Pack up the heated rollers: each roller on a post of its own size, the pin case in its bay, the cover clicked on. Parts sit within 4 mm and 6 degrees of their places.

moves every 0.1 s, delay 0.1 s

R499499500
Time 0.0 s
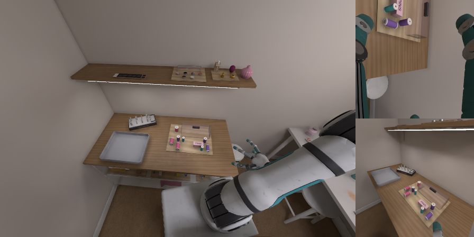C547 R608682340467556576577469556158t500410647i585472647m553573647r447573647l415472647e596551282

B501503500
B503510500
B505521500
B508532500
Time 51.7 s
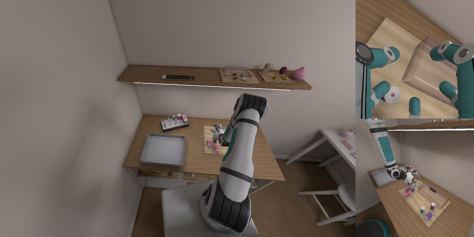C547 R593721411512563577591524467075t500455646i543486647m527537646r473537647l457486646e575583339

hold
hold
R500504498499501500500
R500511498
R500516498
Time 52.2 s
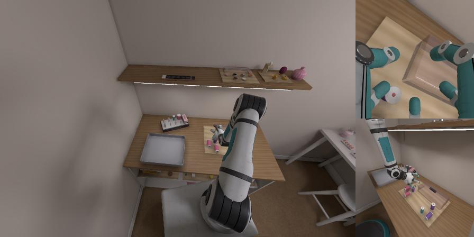C547 R593722411512563576591524466075t500455646i543486647m527537646r473537647l457486646e575583339

R500518498
R500517499
R500515499t500502500i498500500m499499500r501499500l501501500
R500511499t500505500i495501500m497496500r503496500l504502500
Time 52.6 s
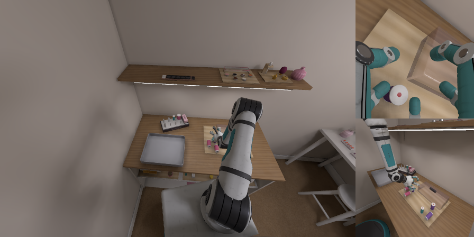C547 R593730411512563576591524466075t500455646i543486647m527537646r473537647l457486646e576590342

R500507498m495493500l508503500
R500504498t500505500i495502500m498496500r503496500l504501500
R499502498t500505500i496502500m497496500r503496500l504501500
R499501498t500504500i496502500m498497500r503496500l504501500
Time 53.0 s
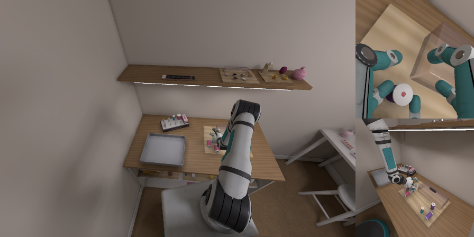C547 R593733411512563576591524466065t500460646i539487646m523532646r476533647l462488646e577594343

R499501497t500502499i496501499m497496499r503496499l505501499
R500501497t500501500i499500500m500499500r500499500l500500501
R500501497t500501500i498500500m499499500r501498500l501501500
Rt500503500i496501499m498497499r502496499l503502499
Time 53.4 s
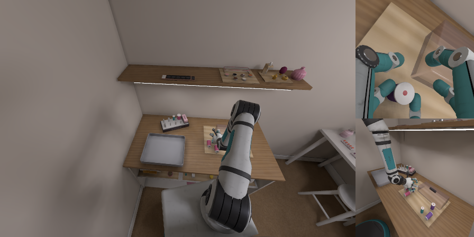C547 R593734410512563576591524466057t500464646i535489646m521529646r479530646l465488647e577594343

hold
Rt500499500i501500500m500501500r499500500l500501500
Rm501502501
R499498499
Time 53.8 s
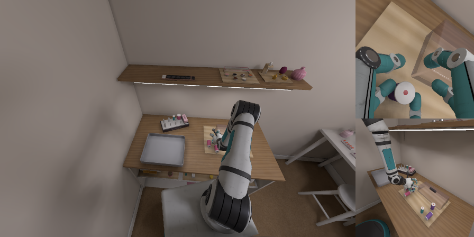C547 R593734410512563576591524466054t500465646i533489646m520528646r480529646l466488646e577595343

R499497499i501500501l500502501
R500494499
R500491499r499499500
R500487499
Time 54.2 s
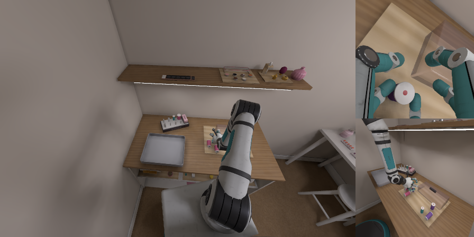C547 R593733410512563576591524466056t500464646i534489647m521529646r479530647l465488647e577594343

R500484500r499498500l502502499
R500483499
R500483499
R500487499l502502499
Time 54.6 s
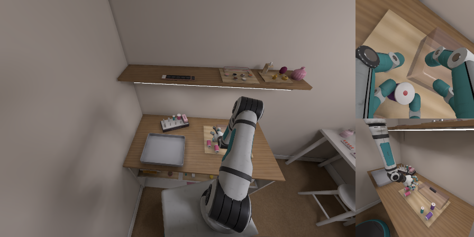C547 R593727410512563576591524466057t500464646i534489647m521529646r478530647l465489647e576588341

R500490500r500497500
R500494500
hold
hold
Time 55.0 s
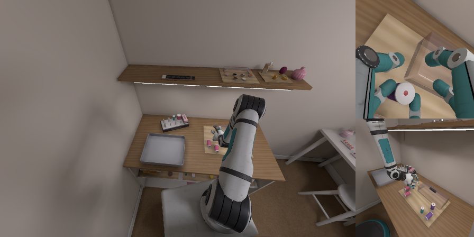C547 R593723410512563576591524466057t500464646i534489647m521529646r478530647l466489647e576584340

Rr501496499
R499498499
R498493500
R495486502
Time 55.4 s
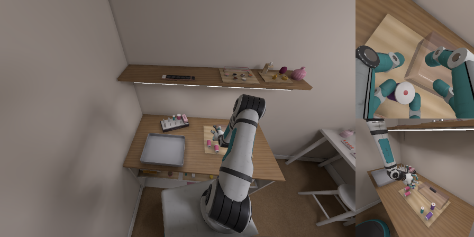C547 R592723410512563576591524466056t500464646i534489647m521529646r479530647l466489647e575584340

R486480508500499500500
R477477515500498499500
R468478522500496499500
R462479526500495499500r500496499
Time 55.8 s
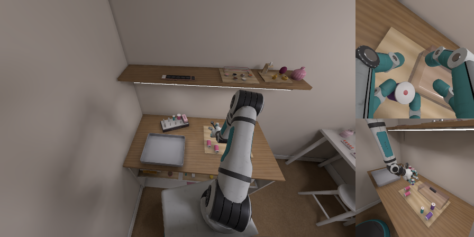C547 R585715415511563577592523468056t500464646i534489647m521529646r479529647l466488647e570578339

R459481527500494499500
R457483528500494499500l501503499
R457486528500494500500
R456487528500494500500r500497499
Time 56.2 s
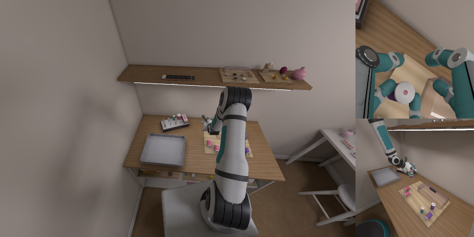C547 R567707428505564577594522475056t500464646i534489647m521529646r479529647l466488647e558574340

R456488527500494499500
R456490527500494499500l502503499
R456492527500494499500r499497499
R455493527500494499500
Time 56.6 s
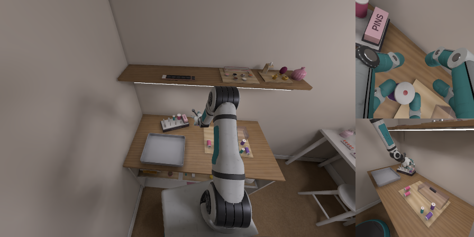C547 R550704438500564577596521483056t500464646i534489647m521529646r479529647l465489646e548574341

R455494527500493500500
R455496527500493500500
R455499526500494499500
R456502525500494499500
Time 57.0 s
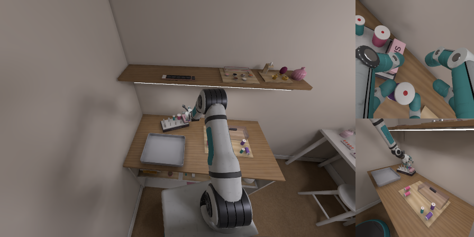C547 R528702452493564576598519493056t500464646i534489647m521529646r479529646l466489646e539578343

R461507521500494499500
R469511517501496500500
R481513510501498500500l502504500
R491512504
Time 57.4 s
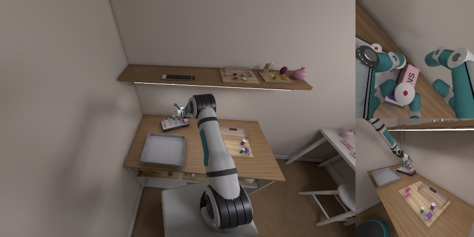C547 R513705461489564576598518499056t500464646i534489647m521529646r479529646l466489646e531588347

R498506501r499496499
hold
R501499499
hold
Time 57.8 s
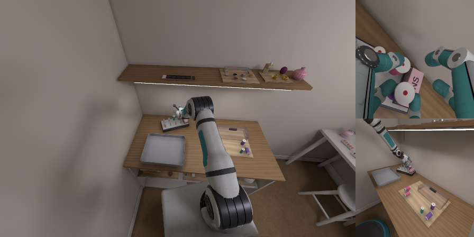C547 R510709462489564576598518500056t500464646i534489647m521529646r479529646l466489647e529592348

R501500499500500501500
R502504500499499503500
R503508500497500504500
R503508499498500503500l502503499
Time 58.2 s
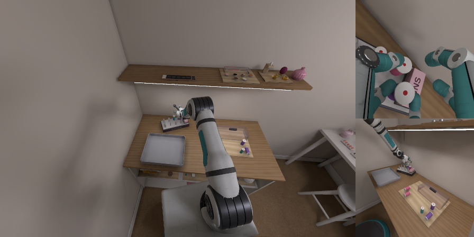C547 R510710462487564576598520500056t500464646i534489647m521529646r479529646l466489647e530592348

R502506499
R501505499r500496500
R500506499
R500510499l502504499
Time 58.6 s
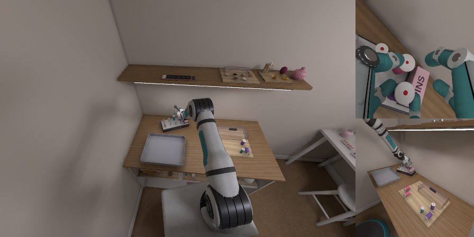C547 R511713462485565574597522500056t500464646i534489647m521529646r479529646l466489647e531595349

R501514499
R501517499l502504498
R501518499r500496499
R501514499
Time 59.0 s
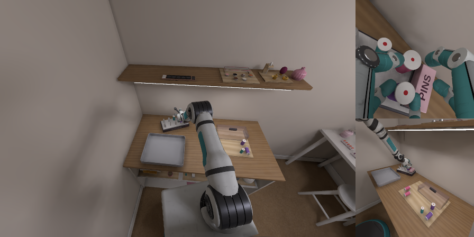C547 R511720462485565574597522500056t500464646i534489647m521529646r479529647l466489646e531600350

R501510498
hold
R501500499l502503500
hold
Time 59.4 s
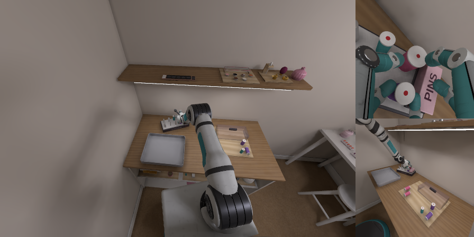C547 R511724462485565574597522500056t500464646i534489647m521529646r479529647l466489646e530604351

Rr499495498
hold
hold
hold
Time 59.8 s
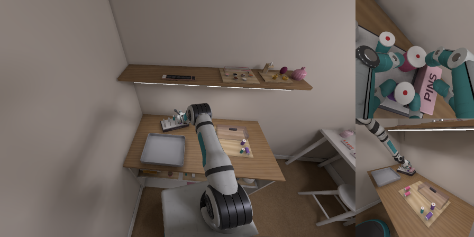C547 R511724462485565574598522500056t500464646i534489647m521529646r479529646l466488647e530604351

R502499499
Rr500496499l503504499
hold
hold
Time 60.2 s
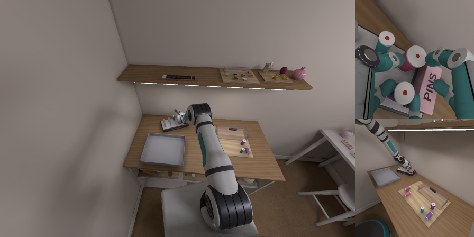C547 R511724462485565574598522500056t500464646i534489647m521529646r479529646l466488647e531604351

R501498500t500496501i504499500m503504501r497500500l498503500
Rt500492500i507498500m505507500r494504500l493502499
R501497500t500491500i509497500m506508500r492507500l490501499
R500497500r493508500l490500499
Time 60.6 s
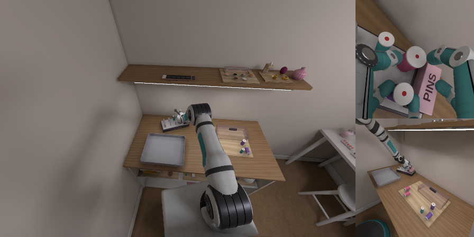C547 R511724462485565574597522500066t500458647i539488647m524533647r475531646l462488646e531604351

R500497501r498506500l492499500
R500497501r501503500l497498500
R501497500l501498501
R501497500r501500500l502498501
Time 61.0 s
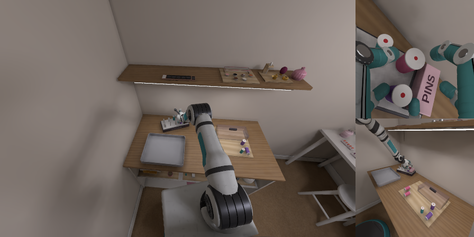C547 R511723463485565574598522500077t500454646i544486647m527537647r472538646l454487646e530604351

R501496500
R501495500
R501493499
R501491498
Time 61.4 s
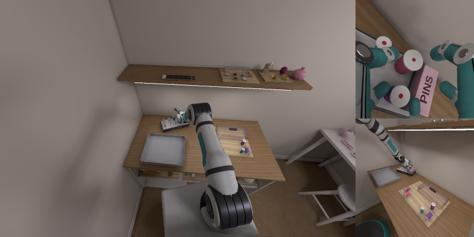C547 R511722463485565574598522500077t500454646i544486647m527537647r472538646l456486647e531603351

R501488499
R501485499t500498500i502499500m501501500r499501500l499499500
R506481495t500494500i505498500m503504500r497504500l495498500
R513480490499501500500
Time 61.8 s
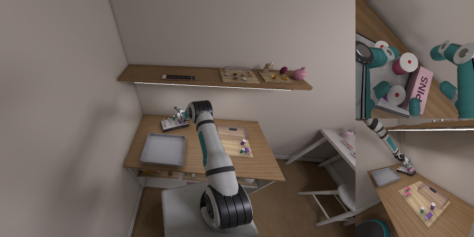C547 R511717463485565574598522500078t500453646i545486647m528538647r472538646l455486647e531599350

R523482484498502500500
R532486477498503500500
R538490472498504500500
R539494470497505500500
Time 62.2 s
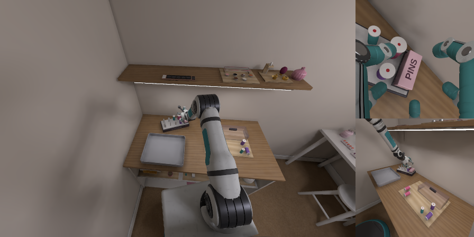C547 R522710455488567573597522496087t500448646i548484647m530541647r470541646l451484647e535588347

R540498470496505500500
R540499470497505500500
R540501469497505500500
R539502469497504499500
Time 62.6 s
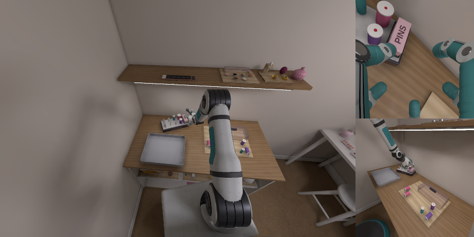C547 R539709442493570571597522488087t500448646i548484647m530541647r470541646l451484647e543579344

R539504469497504499500
R539505469497505500500
R539505469497505500500
R539506468497505500500
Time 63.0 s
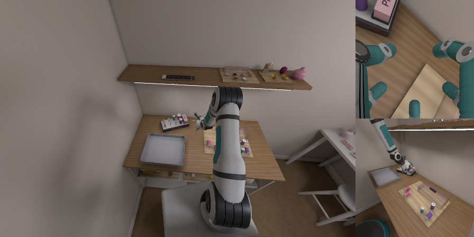C547 R556712429498573568596521480087t500448646i548484647m530541647r470541646l451484647e551575341

R538508468497504500500
R538509469497504500500
R537510469497505500500
R537512469497505500500
